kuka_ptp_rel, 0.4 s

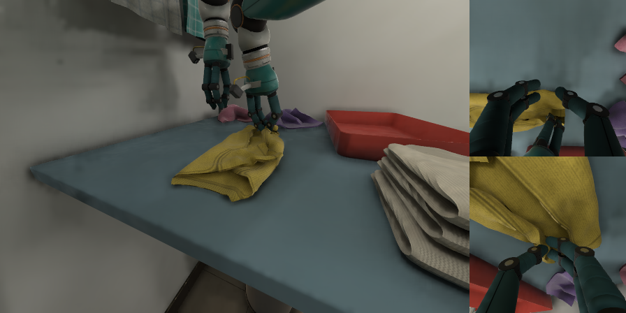R joints 117 9 -86 41 84 -85 3, 621 68 32, 26 -19 -95, 58 82 0, 0, tips 0 -7 146, 12 5 146, -12 6 147. L joints 130 -4 120 63 -102 -89 143, 623 201 90, 0 -4 -100, 99 -12 1, 22, tips 0 20 146, 12 -19 146, -12 -19 147. Torso joints 431. Base. Head 17 23. Camera 191 27 122, 88 27 -39, 29 -96 0

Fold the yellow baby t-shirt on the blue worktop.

R: PTP_REL {A1 -0.40, A2 1.82, A3 0.65, A4 2.99, A5 0.04, A6 1.18, A7 0.46}
L: PTP_REL {A1 0.00, A2 -0.03, A3 -0.01, A4 -0.05, A5 -0.01, A6 -0.01, A7 0.07}
L: GRIP(23.2)
